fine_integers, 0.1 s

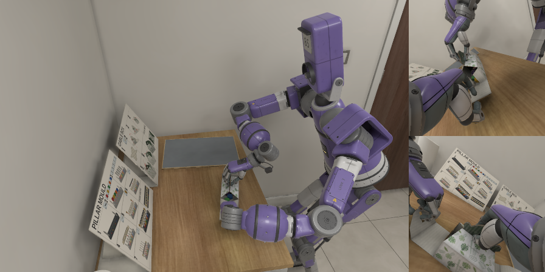R 468 37 99, 26 -3 -97, 96 -13 26, 0, tips 15 45 121, 20 58 125, 4 58 124, -13 56 122. L 499 186 36, -2 -17 -99, 10 98 -17, 8, tips 17 -30 106, 18 -63 108, 6 -43 74, -10 -40 66. Base. Camera 683 949 948, -10 -84 -54, -99 13 -3
46814,3700,9912,22078,19334,2583,0,1546,4473,12144,2045,5819,12489,378,5793,12435,-1265,5626,12153,49897,18618,3594,-1578,-31143,2689,772,1721,-3048,10606,1771,-6310,10769,626,-4330,7435,-990,-4022,6625,0,0,0

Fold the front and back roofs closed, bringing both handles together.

46802,3688,9707,22088,19336,2561,0,1705,5430,11737,2009,4962,12188,400,5449,12307,-1244,5450,12076,49686,17731,3631,-1578,-31172,2680,530,1720,-3197,10607,1756,-6023,10771,621,-4385,7438,-989,-4021,6590,-1,-2,0
